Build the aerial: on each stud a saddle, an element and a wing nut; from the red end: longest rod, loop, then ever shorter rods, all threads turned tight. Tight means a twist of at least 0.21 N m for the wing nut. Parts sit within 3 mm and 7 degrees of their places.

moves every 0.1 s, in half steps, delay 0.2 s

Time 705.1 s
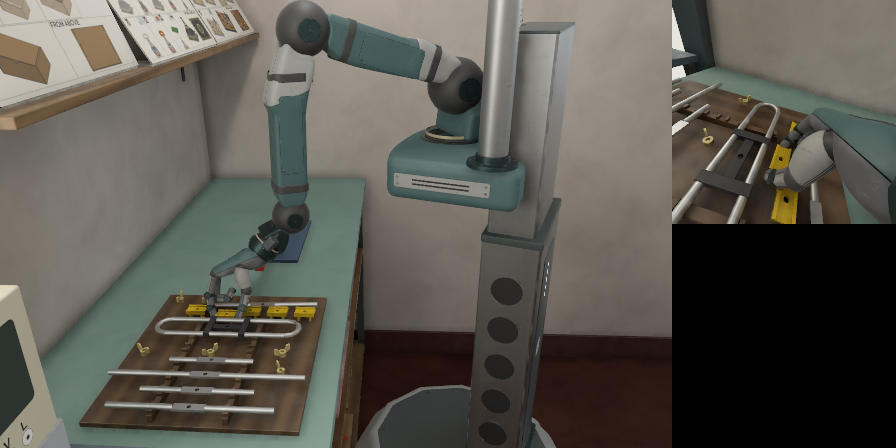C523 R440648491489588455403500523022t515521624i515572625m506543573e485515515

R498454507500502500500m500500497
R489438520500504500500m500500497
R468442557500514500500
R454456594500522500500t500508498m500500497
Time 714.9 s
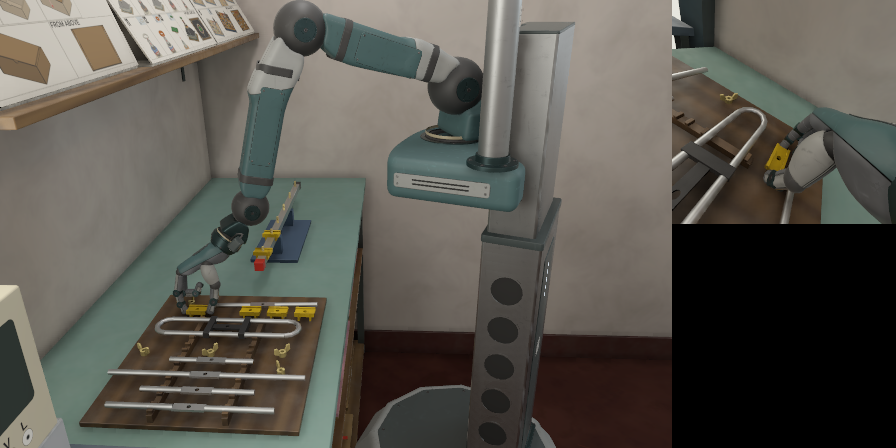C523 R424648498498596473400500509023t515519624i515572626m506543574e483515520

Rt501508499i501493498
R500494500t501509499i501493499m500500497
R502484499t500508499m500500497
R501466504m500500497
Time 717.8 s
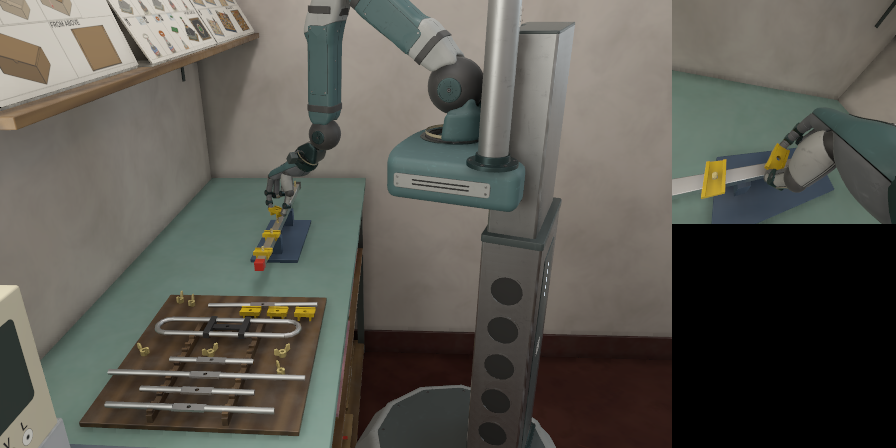C523 R458626581481596481430500571022t515521624i516571626m506545562e503489567

R500518500
R502520499
R500518500500500500500
R498512501506492498500t502507499
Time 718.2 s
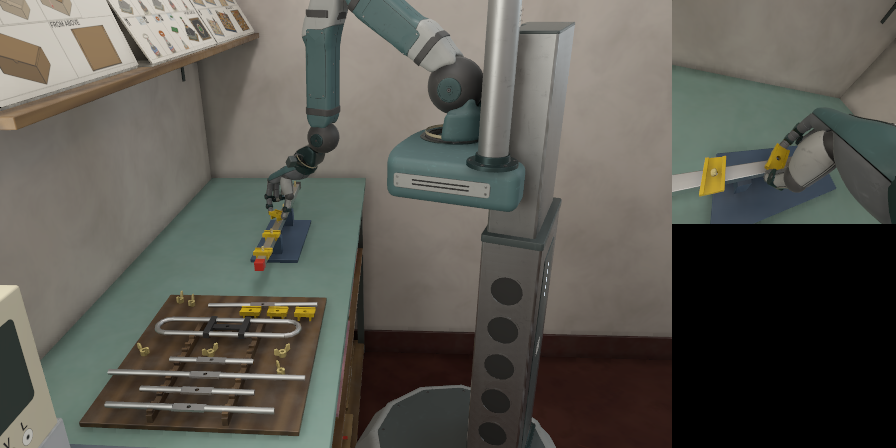C523 R458630581483597480429502571022t515521624i516571626m506545562e501492568

R498506499514478492500
R497500497521466488500
R496498495525460485500
R496498495527458484500
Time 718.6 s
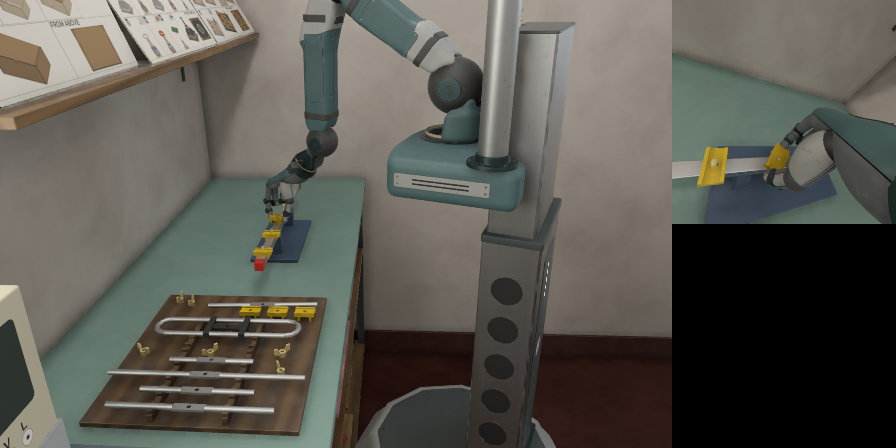C523 R458631581491599489418499558022t517520624i516571626m506545562e500493568

R496500495527456486500
R498500494528456488500
R498500492528456490500
R500500494527460492500t499508499
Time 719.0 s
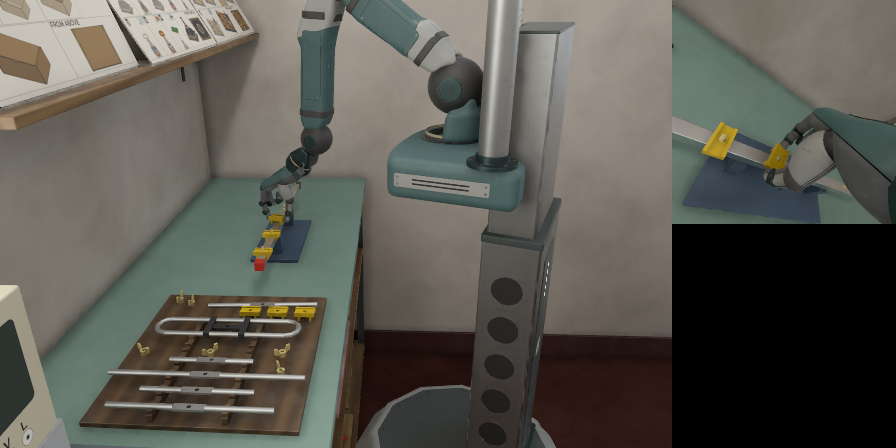C523 R458631581501600505406500533022t517520624i516571626m506545562e500492566

R500500494524466495500
R501504496518476497500
R499510498
R500514500502496499500
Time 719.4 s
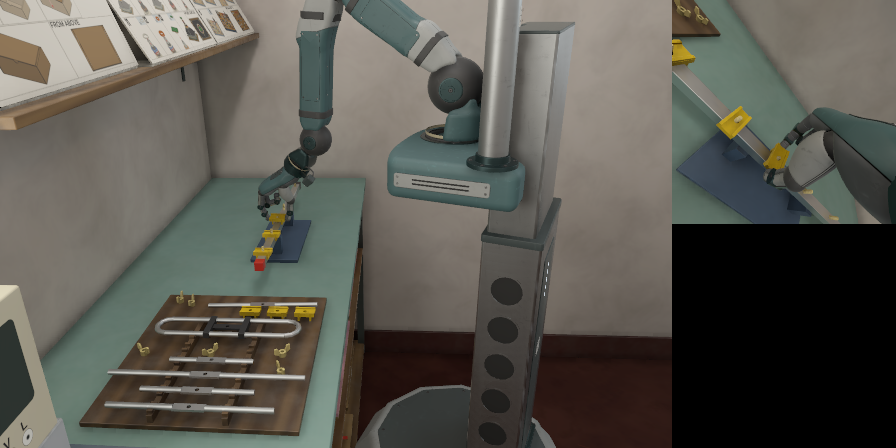C523 R458632580502597523400500508022t516521624i516571626m506545562e499492565

R500512500
R500508500
hold
R500502500
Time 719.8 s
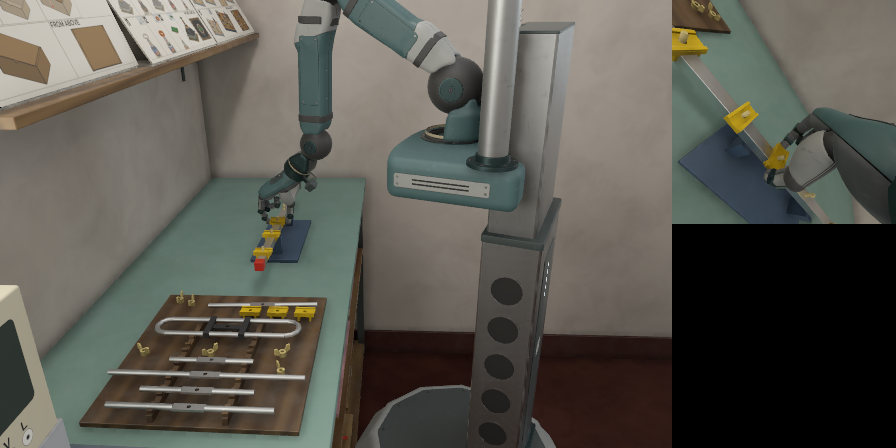C523 R458634580502597524400500507022t515521624i516571626m506545562e497494565

hold
hold
Rt501504499i500496499
Rt501500500i500499500
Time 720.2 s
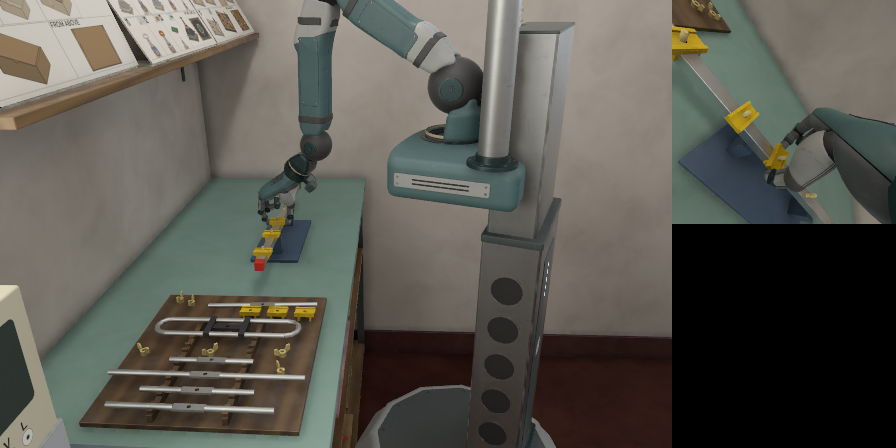C523 R458634580502597523400500507022t515521624i516571626m506545562e497495565

Rt500498500i500502500
Rt500496500i501504500
Rt499490500i500511500m500499503
Rt500479500i500522500m500499507
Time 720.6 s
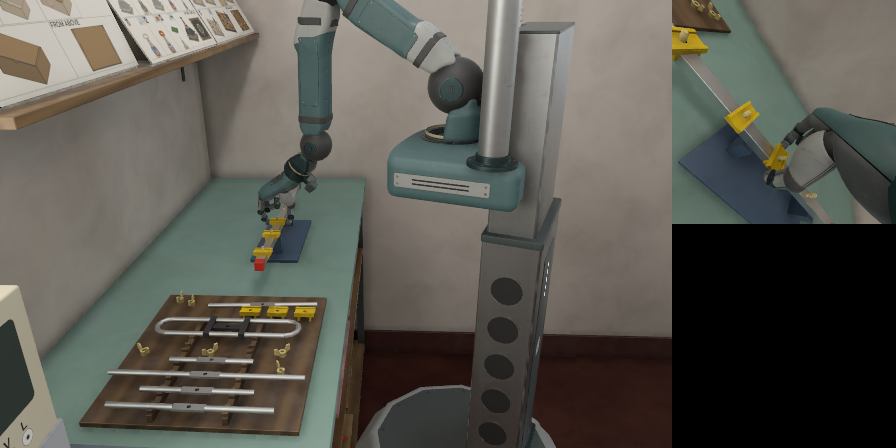C523 R458634580502597523400500507026t515518624i516573626m506545562e497495565

Rt500479500i499522500m500498507
Rt500486499m500500506
Rm500500505
Rt500499500m500501504
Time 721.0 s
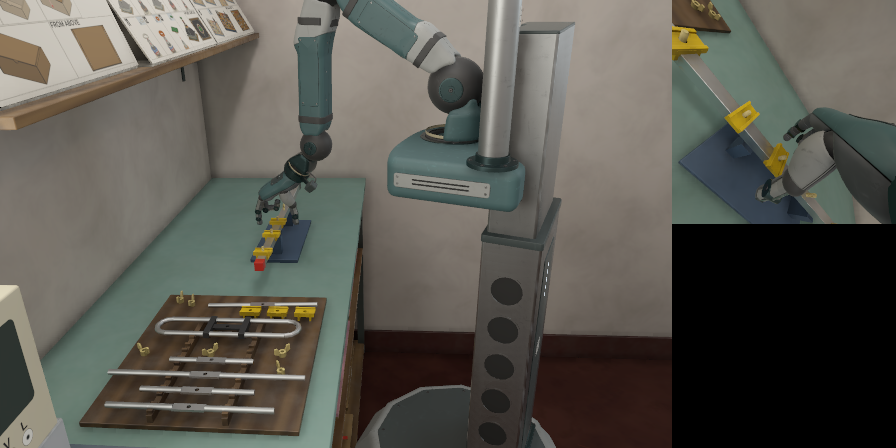C523 R458634580502597523400500507059t515496625i515598626m506543570e497495565

R501494496
R498486486499500502500
R496482464493500504500
R494484435489500505500
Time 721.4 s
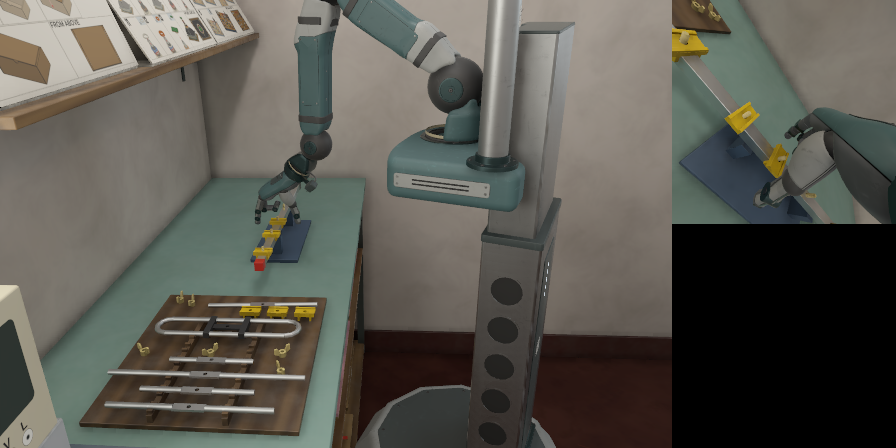C523 R458632578501597522400499507061t515495625i515599626m506544574e498493564

R494488404483500507500
R492492382477500508500
R490496368473498508500
R488498362473498508500
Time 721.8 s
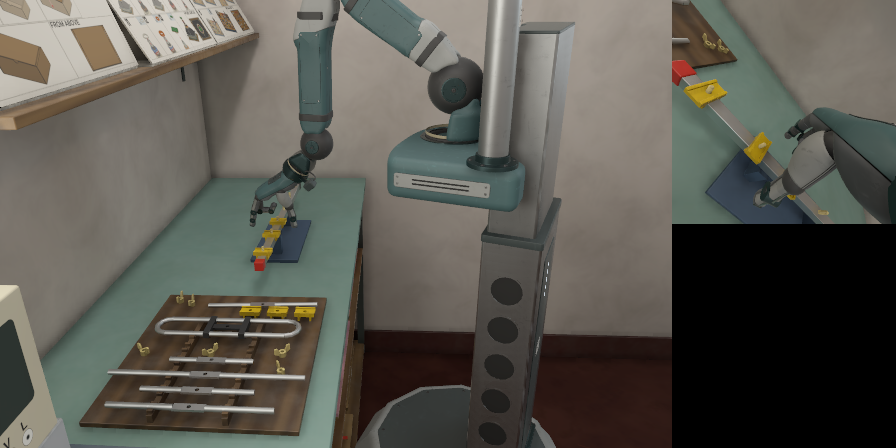C523 R456630561497599512400496508061t515495625i515599626m506544574e497491555

R488502360473498506500
R487502358472498504500
R487504358471498502500
R489504358471498500500
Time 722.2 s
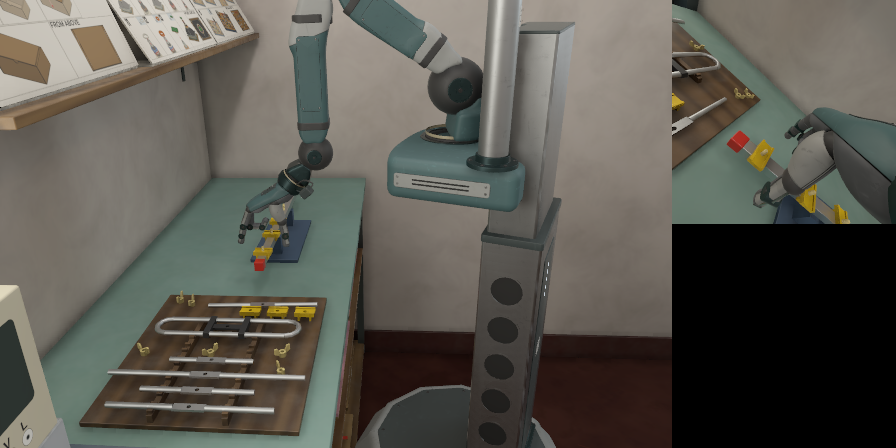C523 R453630530492599491400493507061t515495625i515599626m506544574e494492539

R489504358470498498500
R489504358470500498500
R489506364472500497500
R490508376474502495500
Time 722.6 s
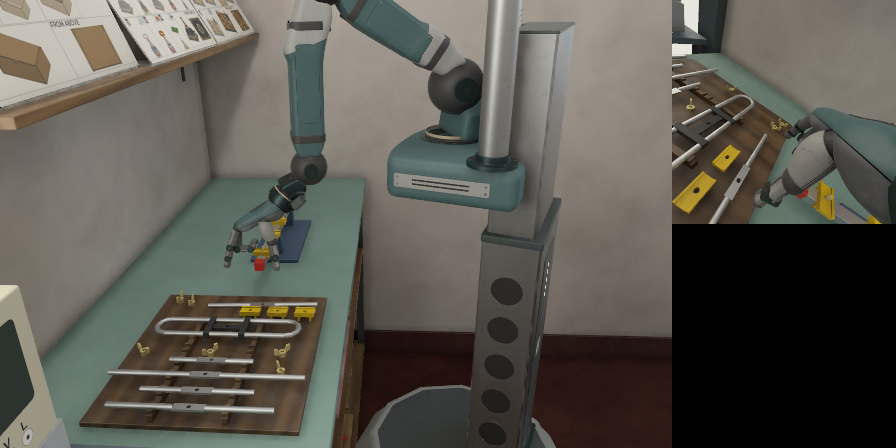C523 R451631506493596474400495508061t515495625i515599626m506544574e494495524

R493512400478502496500
R495516431485502498500
R497514459491500498500
hold
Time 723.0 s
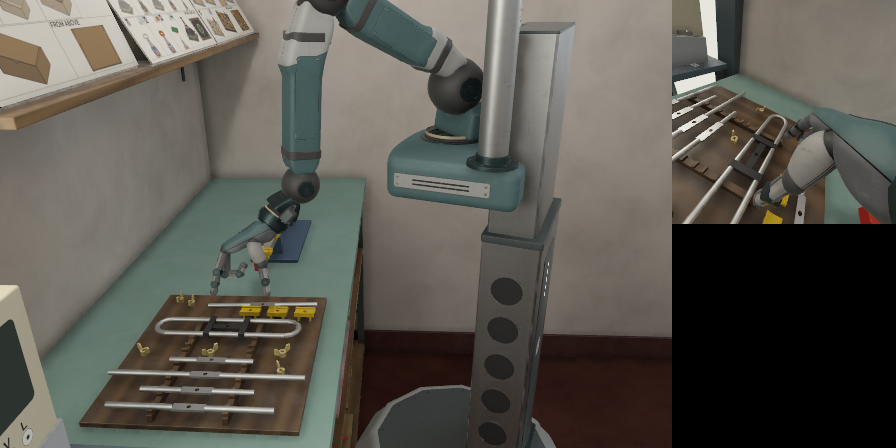C523 R449633485495592460400499509061t515495625i515599626m506544574e494500513

hold
R502500499
hold
hold
